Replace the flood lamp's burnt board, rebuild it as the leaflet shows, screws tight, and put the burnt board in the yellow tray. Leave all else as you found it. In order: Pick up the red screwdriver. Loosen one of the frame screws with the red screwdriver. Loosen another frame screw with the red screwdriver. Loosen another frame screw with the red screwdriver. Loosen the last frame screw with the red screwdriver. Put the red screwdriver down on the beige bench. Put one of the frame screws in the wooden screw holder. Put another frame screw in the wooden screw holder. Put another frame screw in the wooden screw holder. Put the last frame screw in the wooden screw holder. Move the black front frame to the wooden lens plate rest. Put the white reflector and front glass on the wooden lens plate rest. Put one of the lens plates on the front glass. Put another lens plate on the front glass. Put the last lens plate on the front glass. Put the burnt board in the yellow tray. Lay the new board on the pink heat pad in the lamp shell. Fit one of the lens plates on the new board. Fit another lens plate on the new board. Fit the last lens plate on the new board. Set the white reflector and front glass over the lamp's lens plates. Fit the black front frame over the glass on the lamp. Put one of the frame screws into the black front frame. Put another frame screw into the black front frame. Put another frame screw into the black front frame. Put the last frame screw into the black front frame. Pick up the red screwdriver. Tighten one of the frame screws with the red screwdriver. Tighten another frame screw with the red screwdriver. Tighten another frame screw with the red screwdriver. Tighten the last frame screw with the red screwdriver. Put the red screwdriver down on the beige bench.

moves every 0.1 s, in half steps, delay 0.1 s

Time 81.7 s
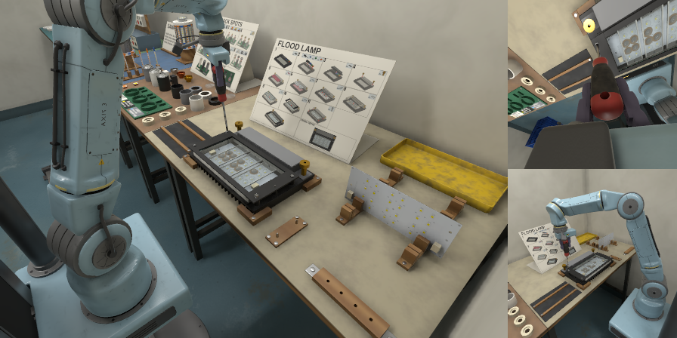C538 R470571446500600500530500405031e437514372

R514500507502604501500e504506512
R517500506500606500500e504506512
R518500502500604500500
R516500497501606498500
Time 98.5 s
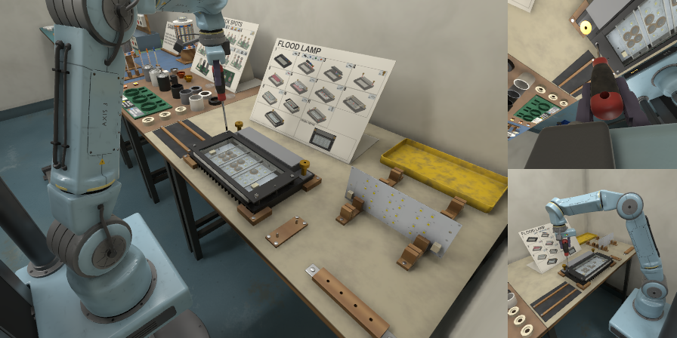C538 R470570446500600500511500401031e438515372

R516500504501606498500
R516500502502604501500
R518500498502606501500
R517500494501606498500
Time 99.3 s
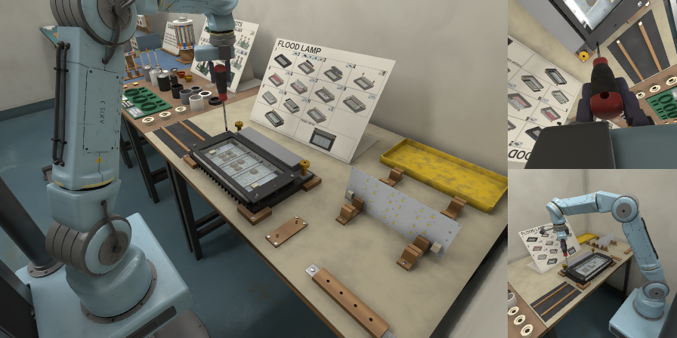C538 R477571446500600500400500493031e435516377

R488506510498406499500e515500495
R485506507500392500500
R485506505500390500500
R484506503498390499500
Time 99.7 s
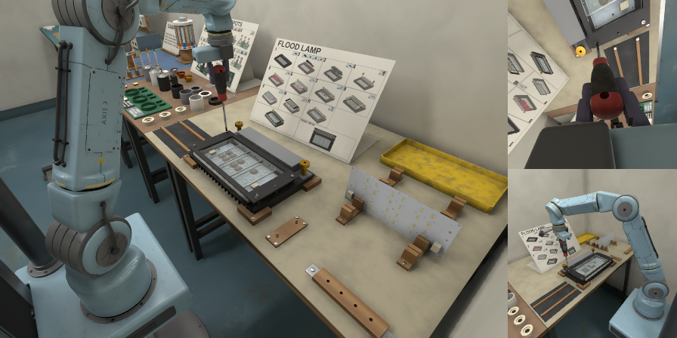C538 R475571447500600501417500444031e437515375

R483506500498390499500
R485504494498392499500
R486504491498392499500
R490504488500394500500
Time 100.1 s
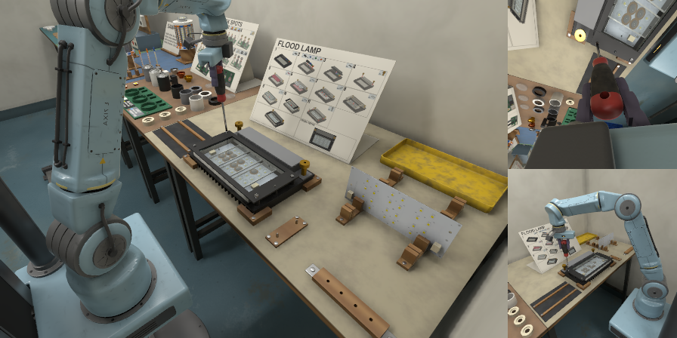C538 R471571447500600500484500401031e438515373

R492506486498396499500
R494506487499396497500
R497506484499396497500
R502504484501398498500
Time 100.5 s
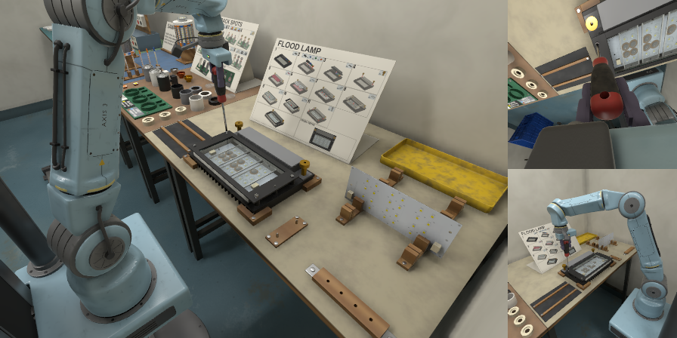C538 R469571444500600500558500419031e439513369

R504504484501398498500
R506506485499400497500
R509506486499400497500
R513506488501400498500
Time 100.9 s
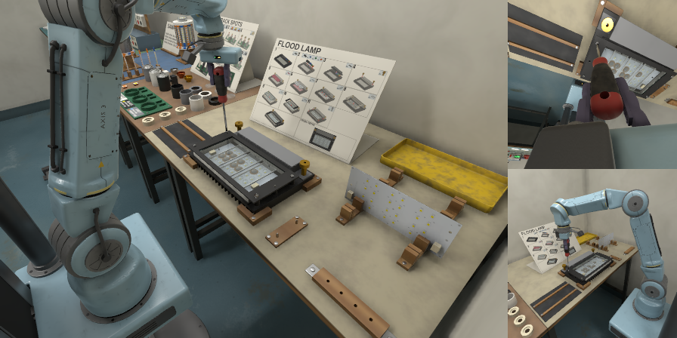C538 R469571440499600500598501481031e439512366

R514506490501402498500
R515506493501400498500
R517506495501402498500
R518506498501402498500
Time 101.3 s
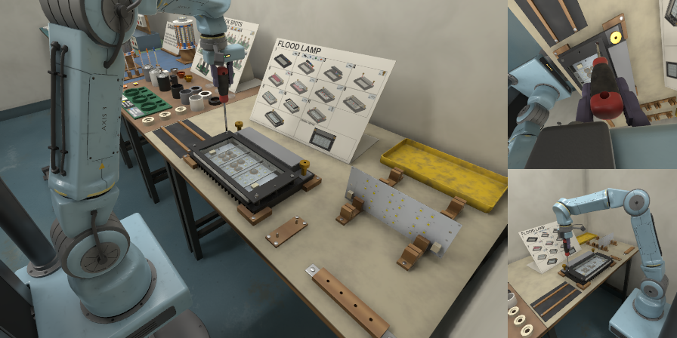C538 R472571438499600500585501553031e442512364

R518506502501400498500
R518506504501400498500
R517506506501398498500
R514506507501418498500
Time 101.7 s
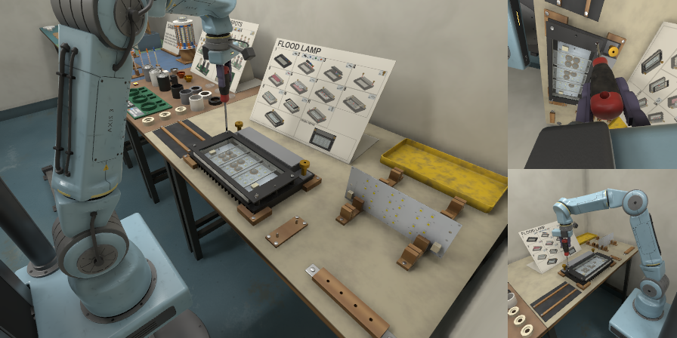C538 R475571438500600500527500596031e445513363

R509506505500454500500
hold
hold
hold
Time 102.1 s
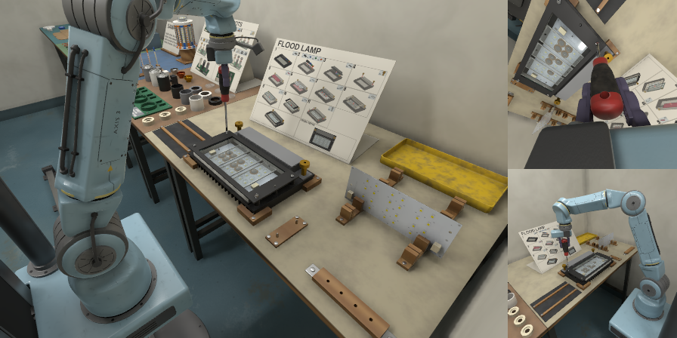C538 R477571439500600500489500599031e448514364

R500492500
R500480500501506498500
R494474498501532498500
R491478495500560500500
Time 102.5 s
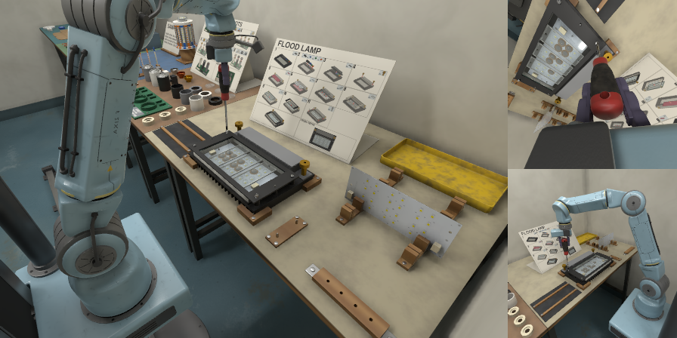C538 R477569439500600500491500600031e447514363

R488484493500582500500
R486488491500594500500
R484492490500598500500
R484494490500598500500
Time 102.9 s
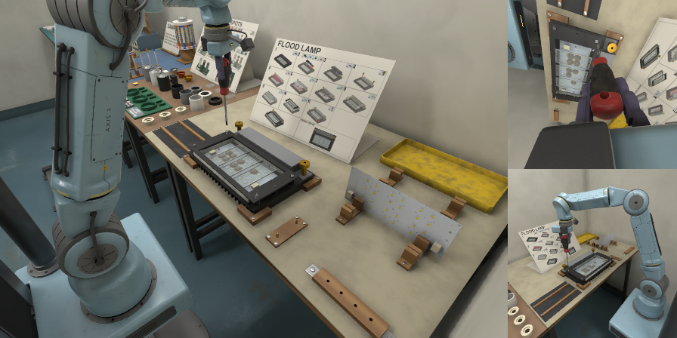C538 R474565437500600500548500588031e443513363

R484494492500600500500
R484496490501600498500
R484498490500600500500
R484498490500596500500
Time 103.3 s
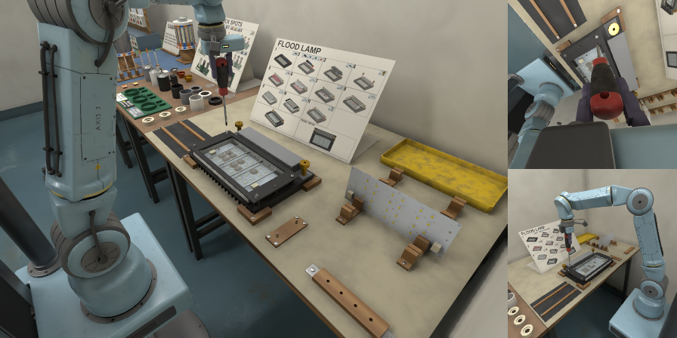C538 R471565435500600500595499530031e438511361

R486500491500596500500
R484498492500598500500
R486498493500596500500
R486500491500596500500
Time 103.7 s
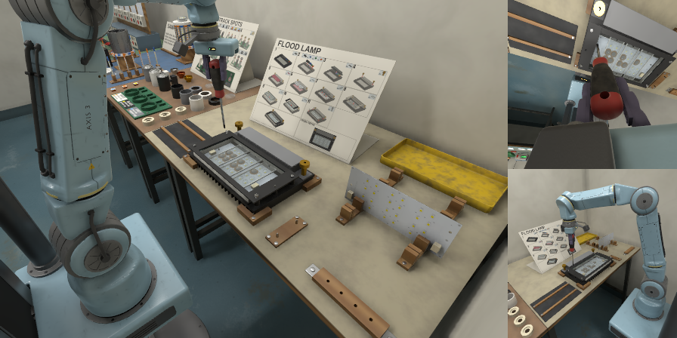C538 R468564433500600500591500458031e434510359

R486498491500594500500
R486500491500594500500
R486502493500594500500
R486500491500596500500
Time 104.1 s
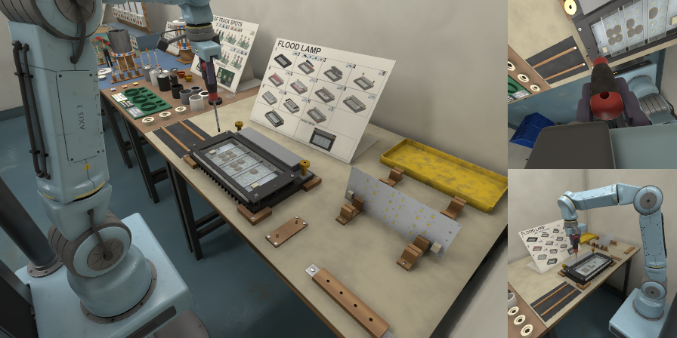C538 R465564431500600500540500408031e431509358

R486500491500596500500
R486502491500598500500
R484502492502596501500
R486502491502596501500
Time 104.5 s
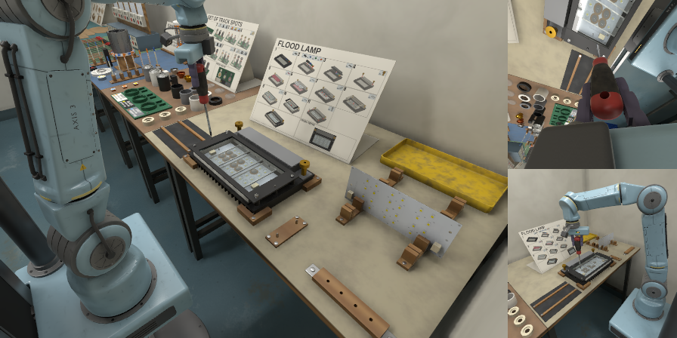C538 R462565429501600500468500405031e428508356

R486502491500596500500
R486504491500594500500
R486506491500592500500
R486506491500592500500
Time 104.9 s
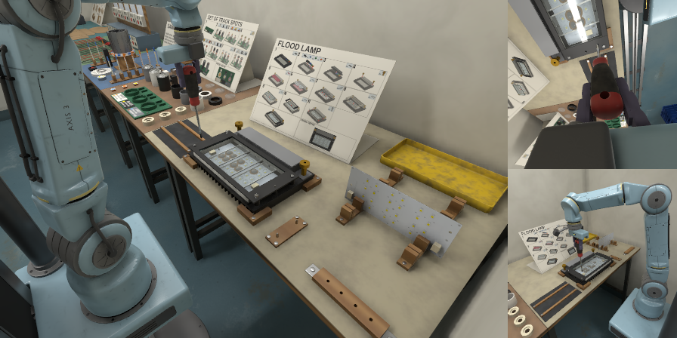C538 R459565427500600500413500451031e426507353

R486508493500590500500
R488510491502582501500
R491510495503558499500
R495510496500532500500
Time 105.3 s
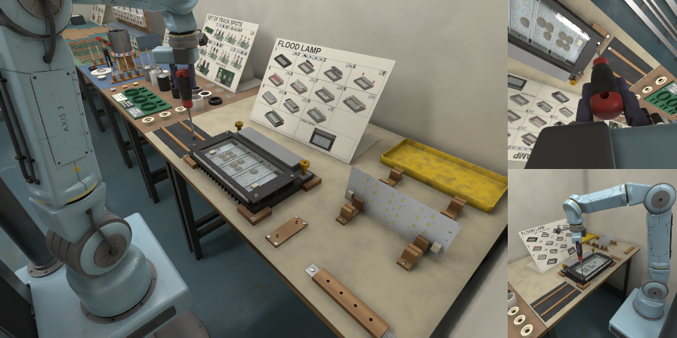C538 R456567425500600500401500516031e424507351

R498504499500514500500
hold
hold
R500500500
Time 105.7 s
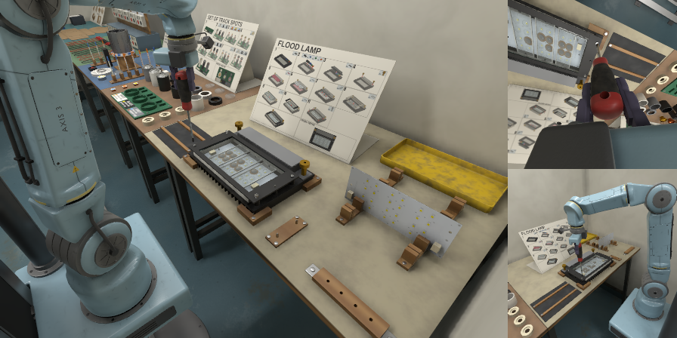C538 R455569425500600500405500531031e424507351

R500502500
R500508504
R502514507
R502516505
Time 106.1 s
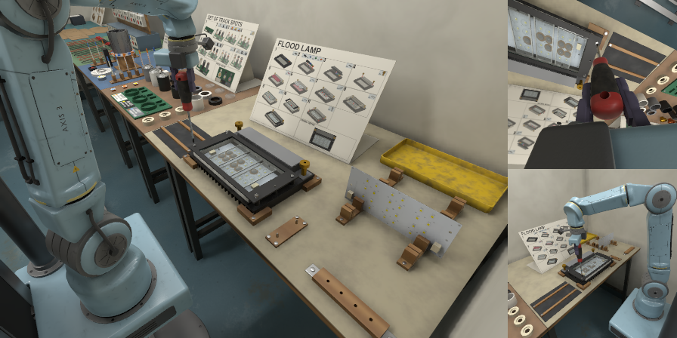C538 R455570426500600500405500531031e424507351

R501514503
R500512500
R500508500
hold
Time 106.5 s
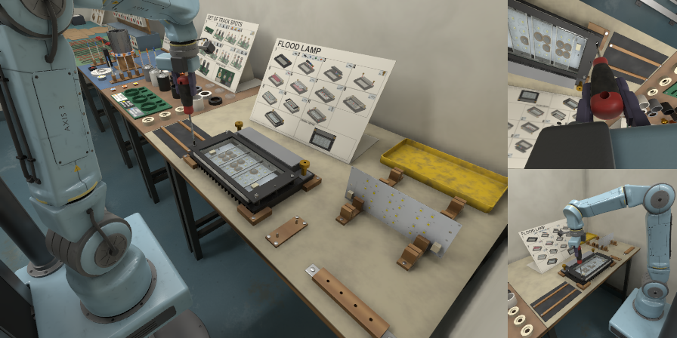C538 R455572426501600500405500531031e424507352

hold
R497508508500458500500
R493506512500416500500
R491506514499400502500
R490506511499398502500
